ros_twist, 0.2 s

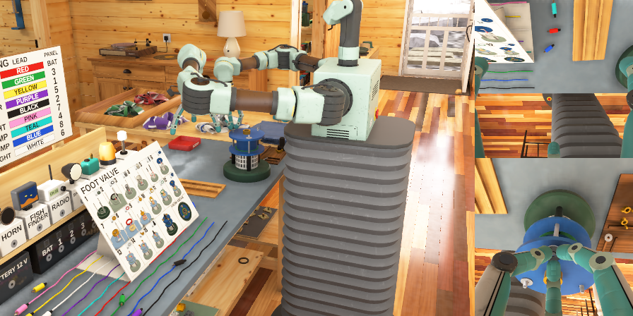R 514 -210 983, -18 9 -98, -50 -87 1, 9, tips 0 -11 146, 11 6 146, -12 6 146. L 512 136 1083, 0 0 -100, 48 -88 0, 142, tips 0 88 144, 76 -44 143, -76 -44 143. Base. Camera -229 1597 1601, 35 -86 -36, -93 -37 -1

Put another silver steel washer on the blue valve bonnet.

right_twist: {linear: {x: -0.001, y: -0.002, z: -0.023}, angular: {x: 0.00, y: 0.00, z: 0.00}}
right_gripper: {position: 0.000}
right_thumb: {thumb_x: 0.000, thumb_y: 0.000, thumb_z: 0.000}
right_index: {index_x: 0.000, index_y: 0.000, index_z: 0.000}
right_middle: {middle_x: 0.000, middle_y: 0.000, middle_z: 0.000}
left_twist: {linear: {x: 0.000, y: 0.000, z: 0.000}, angular: {x: 0.00, y: 0.00, z: 0.00}}
left_gripper: {position: 0.142}
left_thumb: {thumb_x: 0.000, thumb_y: 0.000, thumb_z: 0.000}
left_index: {index_x: 0.000, index_y: 0.000, index_z: 0.000}
left_middle: {middle_x: 0.000, middle_y: 0.000, middle_z: 0.000}
cmd_vel: {linear: {x: 0.000, y: 0.000}, angular: {z: 0.00}}
